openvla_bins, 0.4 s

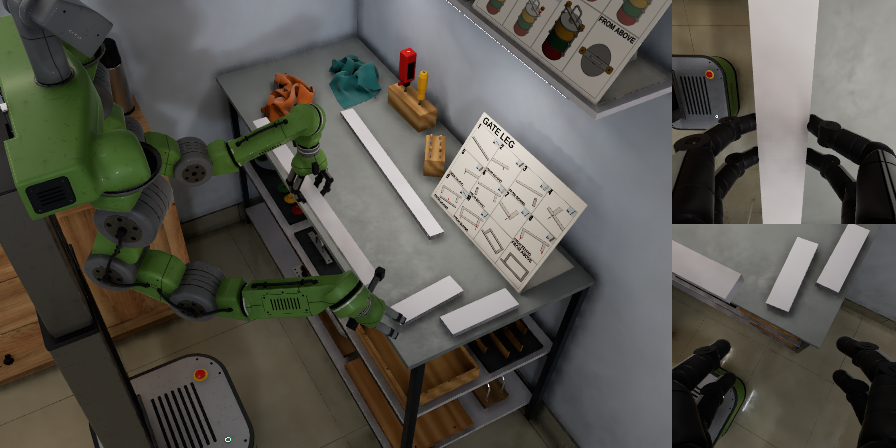R 88 207 1549, 28 29 92, 83 40 -38, 100, tips 18 -58 146, 18 58 147, -18 58 147, -18 -58 147. L -71 -89 1901, 0 69 73, 90 -32 30, 38, tips 19 25 145, 18 -29 146, -18 -28 145, -18 26 145. Base. Camera 1463, -1 -68 -73

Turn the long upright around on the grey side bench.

128 128 128 128 128 128 202 128 128 128 128 128 128 128 128 128 128 128 128 141 143 159 128 128 128 46 128 128 128 128 128 128 128 128 128 128 128 128 128 128 128
